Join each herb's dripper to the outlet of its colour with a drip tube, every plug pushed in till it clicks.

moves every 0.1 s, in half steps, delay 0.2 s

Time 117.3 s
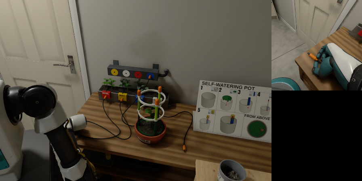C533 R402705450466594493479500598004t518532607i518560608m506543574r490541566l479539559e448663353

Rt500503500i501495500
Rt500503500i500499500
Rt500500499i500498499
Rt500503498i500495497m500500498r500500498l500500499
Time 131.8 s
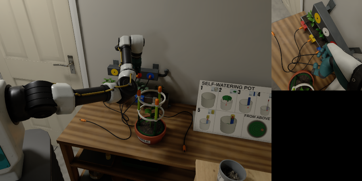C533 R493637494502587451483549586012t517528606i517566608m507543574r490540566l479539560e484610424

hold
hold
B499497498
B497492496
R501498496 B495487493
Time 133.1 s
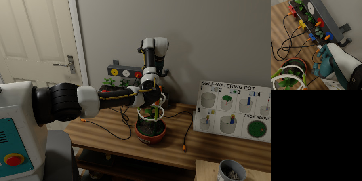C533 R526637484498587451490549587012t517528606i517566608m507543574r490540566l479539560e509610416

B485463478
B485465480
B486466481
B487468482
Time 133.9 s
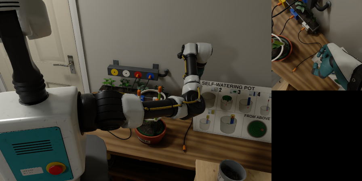C533 R572637464492587451500549587012t517528606i517566608m507543574r490540566l479539560e548610398

B497492495
B499497498
hold
hold
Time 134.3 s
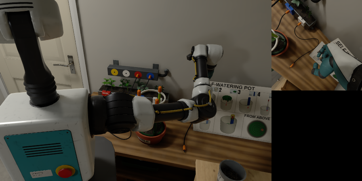C533 R581637460491587452502549587012t517528606i517566608m507543574r490540566l479539560e556610393

hold
hold
R497508492499490504500
R492516485499478510500
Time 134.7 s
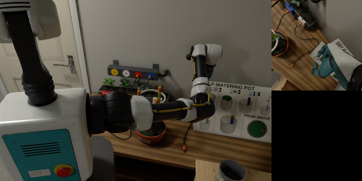C533 R580637460491587451502549587012t517528606i517566608m507543574r490540566l479539560e556610393

R488526480500468516500
R487532475500462518500
R483542470500454521500
R482546466503450524500
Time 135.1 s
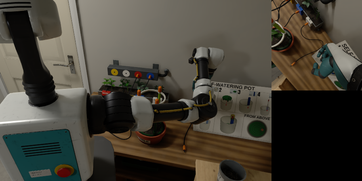C533 R579641457493586450482549586012t517528606i517566608m507543574r490540566l479539560e557609391

R480550462506446526500
R478552458506446526500
R477556454508446528500
R476558451509446529500
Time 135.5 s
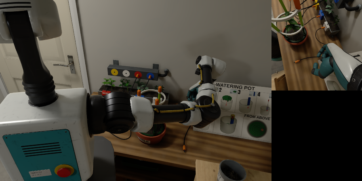C533 R576652451497586450444540573012t517528606i517566608m507543574r490540566l479539560e559610387

R475566447509448529500
R472576444511450528500
R473584448513456525500
R475588452514462520500
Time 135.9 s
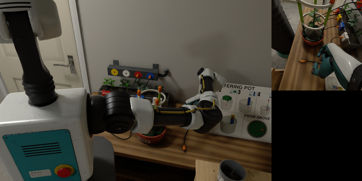C533 R571667440497589455414521546012t517528606i517566608m507543574r490540566l479539560e560612383

R477582456513470516500
R482572463511478512500
R484558473509484508500
R488544480509488505500
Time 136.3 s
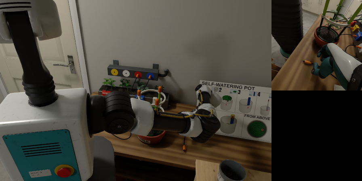C533 R566685431495592462403504523012t517528606i517566608m507543574r490540566l479539560e558619379

R492522488
hold
hold
hold
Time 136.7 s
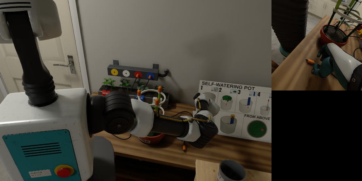C533 R564694428494594466401500517012t517528606i517566608m507543574r490540566l479539560e556624377

hold
hold
R497496500
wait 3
R496510499
R496522499
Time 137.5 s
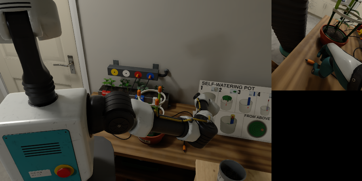C533 R564694428494594466401500517012t517528606i517566608m507543574r490540566l479539560e556624378

R497530497
R497530497500498500500
R497526497
R498522499
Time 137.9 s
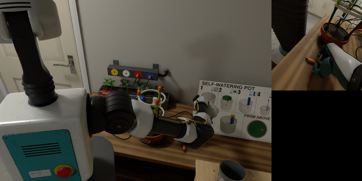C533 R564699428494594466401500517012t517528606i517566608m507543574r490540566l479539560e554628379

R498516499
R497510497
hold
R497498497
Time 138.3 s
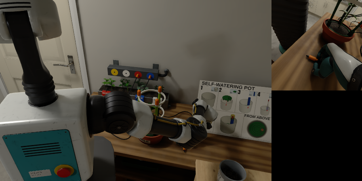C533 R564704428494594466401500516012t517528606i517566608m507543574r490540566l479539560e550632383

Rt500504500i501495500
hold
Ri501495500
Ri500495500
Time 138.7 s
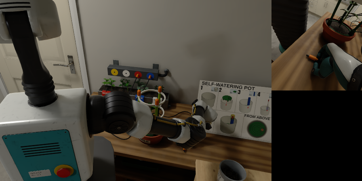C533 R564705428495594466401500516009t518530606i518563608m507543574r490540566l479539560e549632383

Rt499502500i500495500
Rt499502500i500495500
Rt500503500i501495500
Rt500504500i501495500
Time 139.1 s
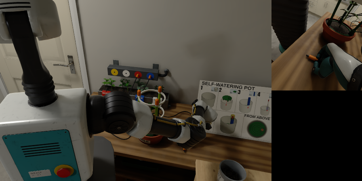C533 R564705428494594466401500516003t518533606i518557608m507543574r490540566l479539560e549632383

Ri501496500
Rt500501500i500499500
Rt500503499i500496498m500500499r500501499l500500498
Rt501506497i501494496m500500497r500500497l501500497
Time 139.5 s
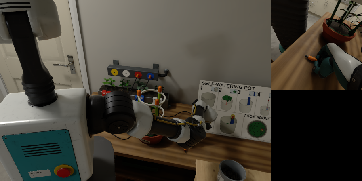C533 R564705429494594466401500516000t518535606i519554608m507543574r490540566l479539560e549632383

Ri501493496
Rt500506497m500500497r500500497l501501497
Rt500505498i501495497m500500497r500500497
Rt500506498i501494497m500500497r500500497l500500498
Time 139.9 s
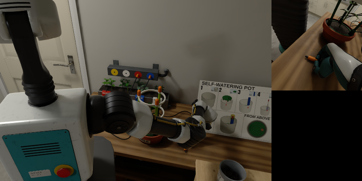C533 R564705428494594466401500516000t518536606i519553608m507543571r490540563l479539557e549632383

Rm500500497r500500497l500500498
R497494497t501507497i502493496m500500497l500500498
R497482497t501511495i502490494m500500497r500501497l500501498
R496464502501502498500t501510495m500500497l500501498
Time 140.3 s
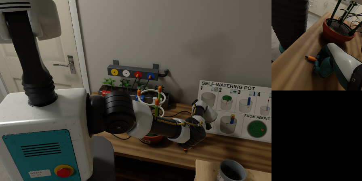C533 R564705428494594466401500516000t518536606i519553608m507543567r490540560l479540554e549632383

R494450519503508497500t501506497i500493496
R492444538504516493500t500505498i500494497m500501498r500501499l500501499
R489436556503526490500l500501499
R487426568503532487500m500501499r499501499
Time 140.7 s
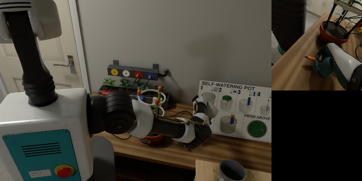C533 R564698431495594467402501520000t518536606i520553608m507544564r490541557l478541552e553629380

R483418575503538484500r499501499
R480416575500542484500t501506497r500501499
R477412573499546486500r500501499
R476412569499548489500
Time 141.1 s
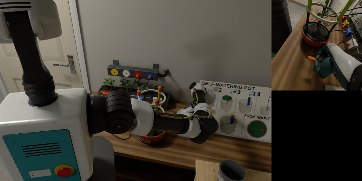C533 R561683446497595470411511543000t517536606i519553608m507545563r490542556l478542551e557621380

R474412567499552492500
R474412564498554493500
R473416559498554496500
R473420556501556498500
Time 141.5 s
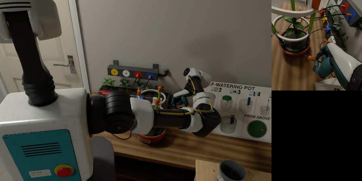C533 R557664462494595470433518572000t517536606i519553608m507545563r490543556l478542551e559615382

R477426551504556498500
R479432546504554498500
R484446537503548500500
R487460531503544500500
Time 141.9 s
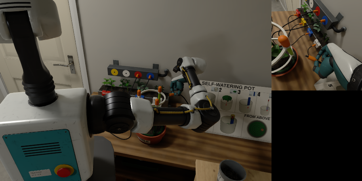C533 R552648474485596476467518593000t517536606i519553608m507545563r490543556l478542551e559613385

R490472523503536500500
R493480515503526500500
R496490507502514501500
R497496500
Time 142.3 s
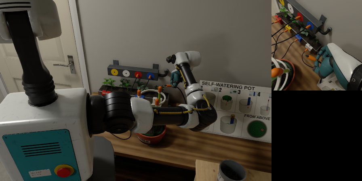C533 R549641481478596483496517599000t517536606i519553608m507545563r490543556l478542551e557614388

hold
hold
hold
hold
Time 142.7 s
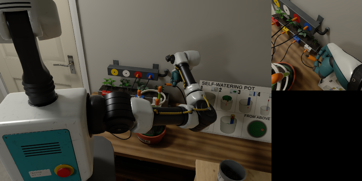C533 R549640481477596484499516599000t517536606i519553608m507545563r490543556l478542551e557615388

hold
R498498496
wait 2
R498496499
hold
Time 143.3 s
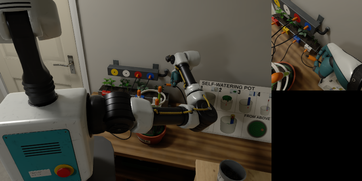C533 R549641481477596484499516599000t517536606i519553608m507545563r490543556l478542551e557614387

B501502500
B504509500
B508519500
R489494501500500497500 B512529500
R487494502 B515539501
